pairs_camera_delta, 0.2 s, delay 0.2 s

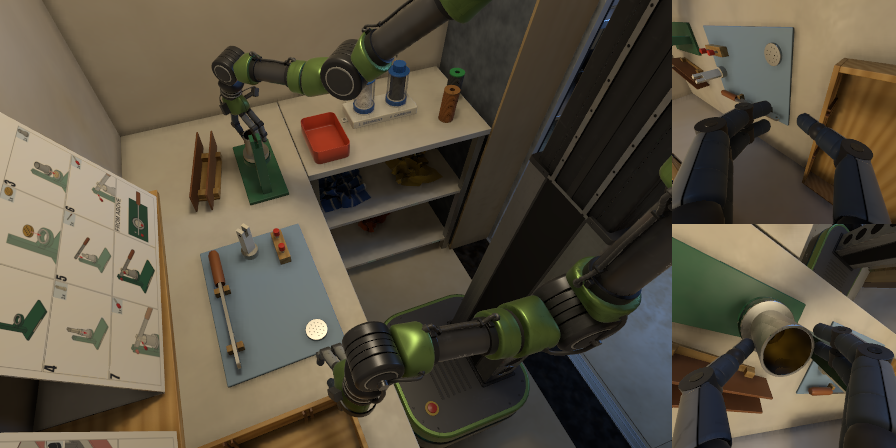R -253 -260 1236, 31 75 59, 71 23 -67, 65, tips 0 -42 146, 12 40 147, -12 40 147. L -12 284 783, -36 12 93, 23 97 -4, 28, tips 0 23 145, 12 -22 147, -12 -22 147. Base. Camera 993, -2 -60 -80

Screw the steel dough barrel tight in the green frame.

R: position x=+0 y=+0 z=+0 rotation rx=-0.3 ry=-1.2 rz=-1.1 grip=-2 thumb thumb_x=+0 thumb_y=+2 thumb_z=+0 index index_x=+0 index_y=+1 index_z=-1 middle middle_x=+0 middle_y=+1 middle_z=-1 | L: position x=+0 y=+0 z=+0 grip=+1 thumb thumb_x=+0 thumb_y=+0 thumb_z=+0 index index_x=+0 index_y=+0 index_z=+0 middle middle_x=+0 middle_y=+0 middle_z=+0
